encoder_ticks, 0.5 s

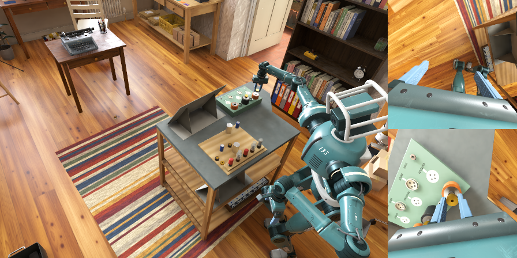R joints 36 93 -46 41 -80 85 -140, 235 -783 129, 1 0 -100, -100 2 -1, 27. L joints 111 67 -101 123 -78 93 -124, 367 271 208, 0 0 -100, 0 -100 0, 110. Torso joints 356. Base. Camera 770 847 1282, -3 -71 -70, -100 -1 5
2453,3104,1527,2517,1134,3015,456,27,3314,2808,897,3448,1155,3105,633,110,356,0,0,2048

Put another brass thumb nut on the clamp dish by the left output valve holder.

2448,3097,1522,2514,1138,3003,456,21,3314,2807,897,3447,1156,3105,633,110,356,0,0,2048
